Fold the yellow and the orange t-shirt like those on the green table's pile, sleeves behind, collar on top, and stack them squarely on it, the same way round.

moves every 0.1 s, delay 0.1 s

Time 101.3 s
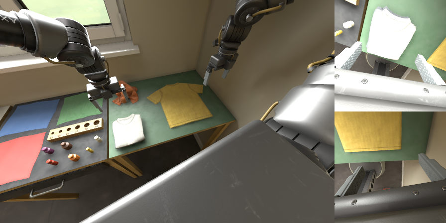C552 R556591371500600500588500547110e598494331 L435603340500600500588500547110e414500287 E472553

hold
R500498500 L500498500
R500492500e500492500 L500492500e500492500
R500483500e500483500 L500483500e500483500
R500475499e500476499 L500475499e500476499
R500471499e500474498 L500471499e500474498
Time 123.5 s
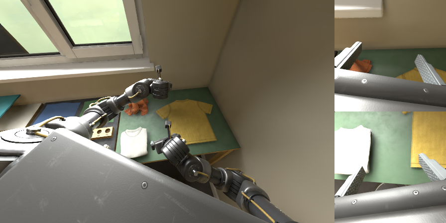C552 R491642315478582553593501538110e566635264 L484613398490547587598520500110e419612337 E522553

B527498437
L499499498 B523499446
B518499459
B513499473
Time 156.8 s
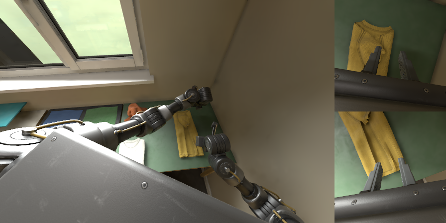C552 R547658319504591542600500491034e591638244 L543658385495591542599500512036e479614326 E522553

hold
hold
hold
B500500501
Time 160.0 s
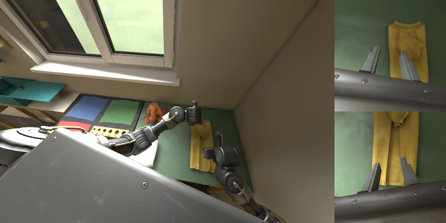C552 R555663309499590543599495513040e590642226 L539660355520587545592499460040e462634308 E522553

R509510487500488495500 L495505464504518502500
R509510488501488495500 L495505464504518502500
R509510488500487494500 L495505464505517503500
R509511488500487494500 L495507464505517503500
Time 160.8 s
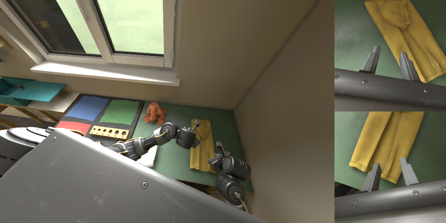C552 R562672299497591541587482546040e578645210 L536664327535584541563512423040e449641297 E522553

R509514490494483492500 L500516468500516504500e492501497
R508514491494482492500 L500517470500515504500e493500500
R507513491494482492500 L501518472499515503500
R507513492493483493500 L502518473498514503500
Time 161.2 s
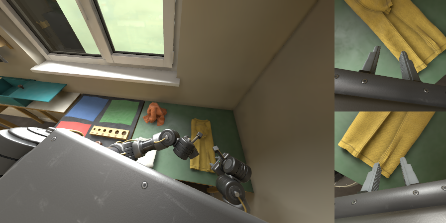C552 R565677295498594533571477567040e575645208 L536671315538586534544515412040e446642296 E522553

R507513492493483494500 L502518475498513503500
R506512493493483494500e505500504 L503517477498512503500
R505511493493484495500 L503517480498511502500
R506510495493485495500 L503516481497511502500
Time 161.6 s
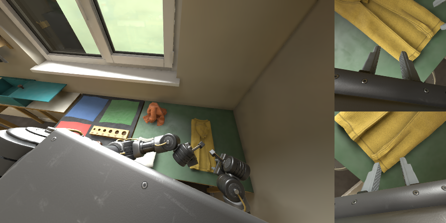C552 R568682292500597524551479583040e575645208 L537677305540588526528515405040e445641298 E522553

R504510495493486496500 L502515483497510502500
R504510495494486496500 L502515483497509502500
R503509495494487497500 L502514485498508501500
R503509496494488497500 L502513486498508501500
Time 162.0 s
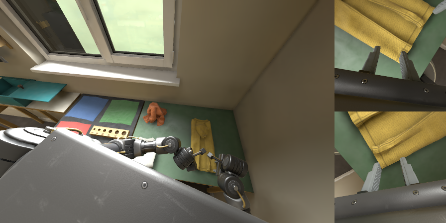C552 R569686290502599516533485593040e577645209 L538683298541590517515512402040e445640301 E522553

R503508497495488498500 L502512487498508501500
R503507497495489498500 L503511488497507501500
R502504497497493499500 L502507492498504501500
hold
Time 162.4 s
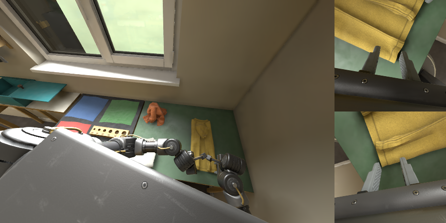C552 R571689289503600509518491598040e576645210 L539688294541591510505509401040e445639303 E522553

hold
R499500500
hold
hold
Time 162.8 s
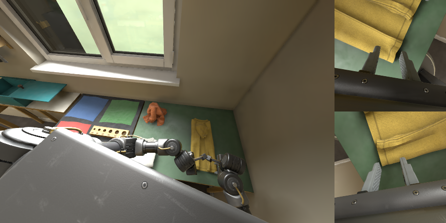C552 R571689289503600509517491598040e577645211 L539688293541591510505509400040e446639303 E522553

R500503500 L500503500
R500506500 L500506500
R499510499 L499510500
R499511499 L499511500e498495510
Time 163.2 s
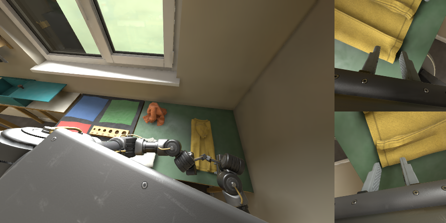C552 R570691289503600509517491598040e575645211 L539690293541591510505509401040e445639304 E522553

R499512499 L499512499
R499512499 L499512500
R500511499 L499511499
R500508500 L499508501
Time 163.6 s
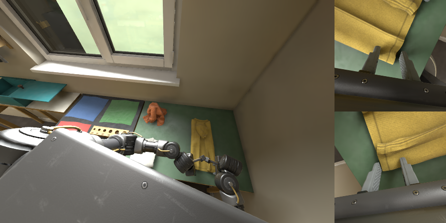C552 R570696288503600508517491598040e571646209 L538695293541591510505509400040e445637307 E522553

R499505500 L499505500
hold
hold
hold
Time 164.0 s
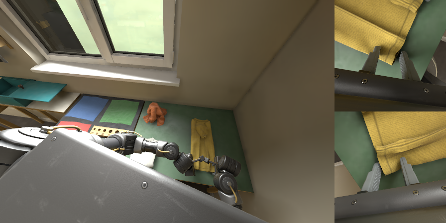C552 R570698288503600509517491598040e569646209 L538697293541591510505509401040e444637308 E522553

R500501500 L500501500
R500502500 L500502501
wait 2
R501502502499500500490 L500501503500500500491
R501501504499500500490 L500501505
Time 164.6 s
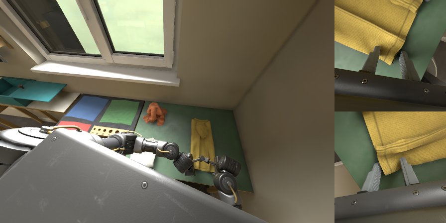C552 R570698289503600509517491598040e569646209 L538697293541591510505509400040e444637308 E522553

R501501504
hold
hold
L501501502
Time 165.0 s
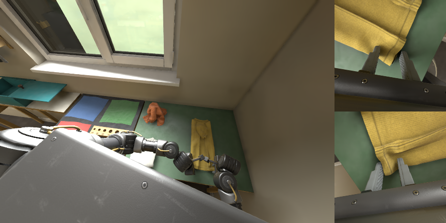C552 R570698289503600508517492598029e569646211 L538697294541591509504508400041e444637308 E522553

hold
hold
hold
R501501503500500500492 L501501503500500500490
R501501505 L501500505
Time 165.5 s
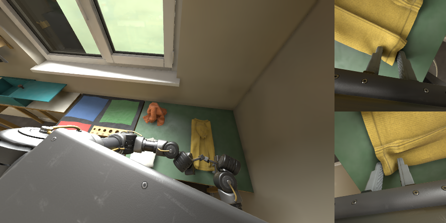C552 R570698289503600508517491598030e569646211 L538697294541591510504509400031e444637309 E522553

hold
hold
hold
hold
